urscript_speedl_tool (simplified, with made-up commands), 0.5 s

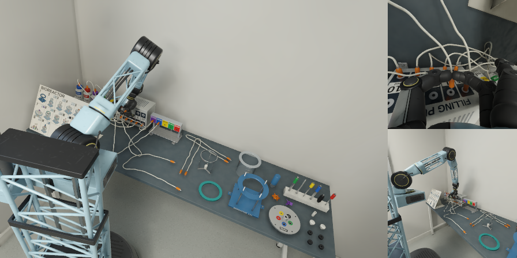R -302 1098 1431, -28 94 18, -92 -31 24, 0, tips 0 -12 159, 30 103 173, 0 8 161, -30 103 172. Base. Camera 2015, 11 62 78, 98 -17 0

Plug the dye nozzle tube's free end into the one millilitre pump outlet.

speedl(in_tool([-0.005, 0.001, -0.020, 0.01, 0.22, 0.09]), a=5)
rq_move(255)
set_thumb([0.000, -0.009, 0.007])
set_index([0.000, -0.008, 0.004])
set_middle([0.000, 0.012, 0.011])
set_ring([0.000, -0.008, 0.005])
set_base([0.000, 0.000, 0.000])
